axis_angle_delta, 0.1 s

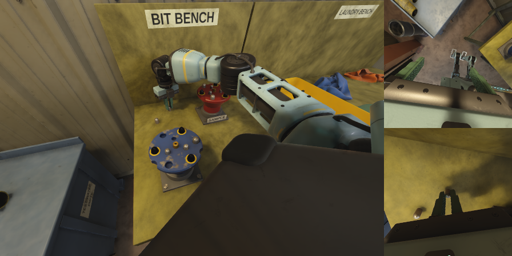R 662 -382 28, 1 0 -100, -14 -99 0, 13. L 315 296 384, 0 0 -100, 0 -100 0, 110. Base. Head -47 46. Camera 192 -59 438, 48 -51 -72, -73 -68 0

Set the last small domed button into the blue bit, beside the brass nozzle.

right position: -0.1 0.1 0.2; gripper: 0.0
base: 0.0 0.0 0.0
